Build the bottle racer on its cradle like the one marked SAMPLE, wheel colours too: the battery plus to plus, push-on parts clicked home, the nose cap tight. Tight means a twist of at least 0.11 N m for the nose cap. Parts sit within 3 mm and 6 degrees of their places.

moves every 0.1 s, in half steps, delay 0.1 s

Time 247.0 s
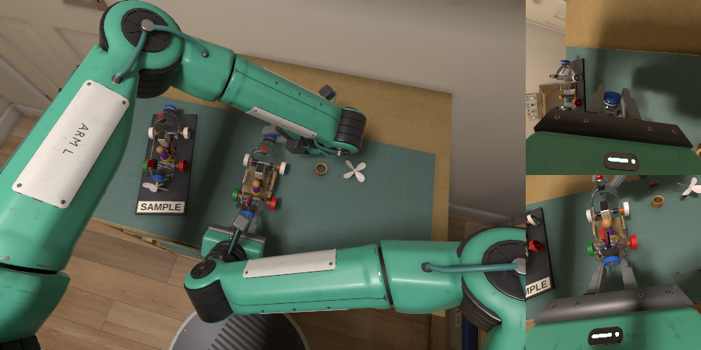C568 R487659292518570569597500474027e561583253 L499660343434567535566574483029e451574327

L503500495482500439500
L503500495482500439500
L503500495484500438500
L503498495484500438500
L503500495483500440500
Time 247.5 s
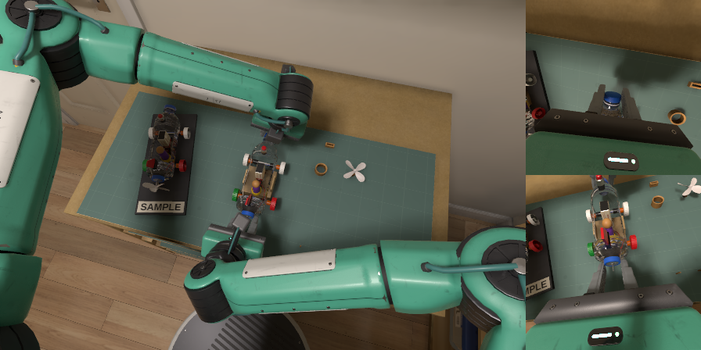C568 R487659292518570569597500475027e561583253 L500660343489597521596516476029e418574330

L505500494483500440500
L505498494484502438500e400526471
L503498495484502436500
L502498493482500439500
L502498493483502440500
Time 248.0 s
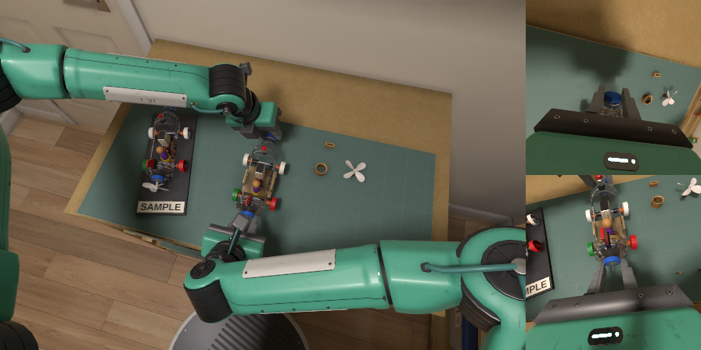C568 R487659292518570569597500474027e562584253 L501660343545589506588457478029e389581323

L502498493486502444500
L502498493487500448500
L501498496489500453500
L501498496489500463500
L499500496493500475500
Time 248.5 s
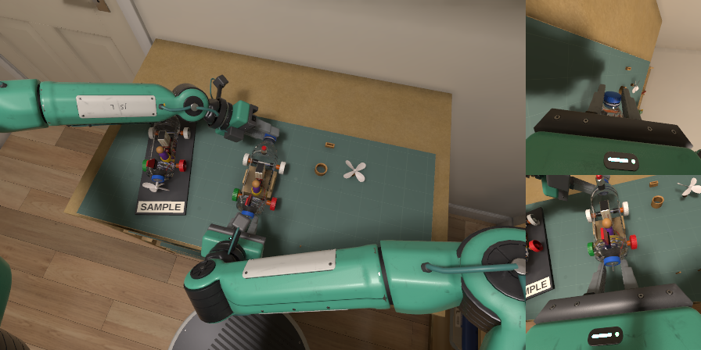C568 R487659292518570569597500474027e562584253 L501659343583556497555418486029e374593314

hold
L501500496
hold
hold
hold
L501498496500500500514
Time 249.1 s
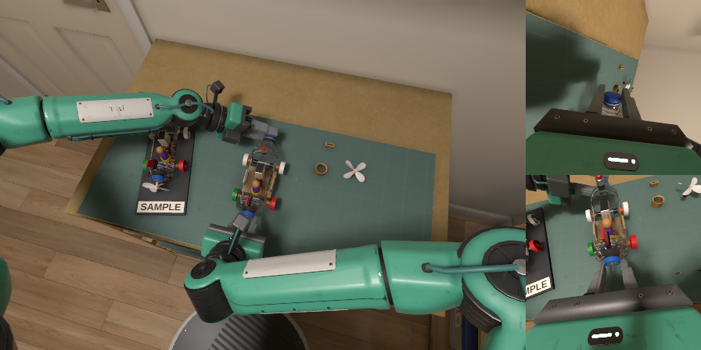C568 R487659292518570569597500475027e562584253 L501659343588546495546412489029e372600311

hold
Le500516494
hold
L499498498501500502500
L501498498504502515500
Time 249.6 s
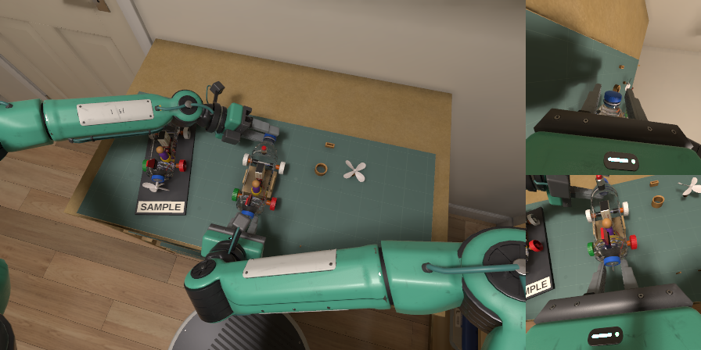C568 R487659292518570569597500475027e562583253 L501659342588546495546412490043e372601310

L501500496509502533500
L501498496513500544500
L499500498513500552500e542446536
L498500499515500560500
L494502500517498566500
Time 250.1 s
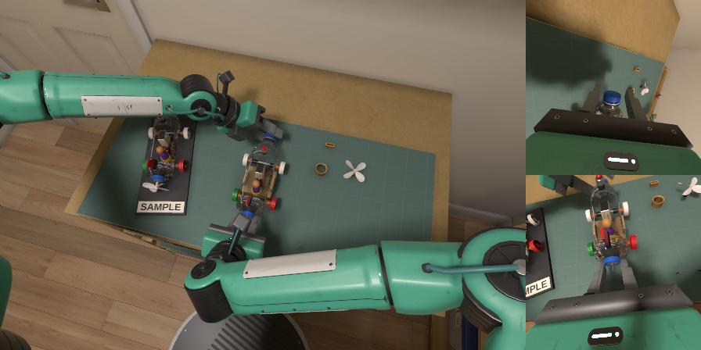C568 R487659292518570569597500475027e562583253 L502659342570571499570431482043e379589317

L496500501521498571500
L496500499520500575500
L496498499520500577500
L495496497520500577500e642466532
L495496497520500577500
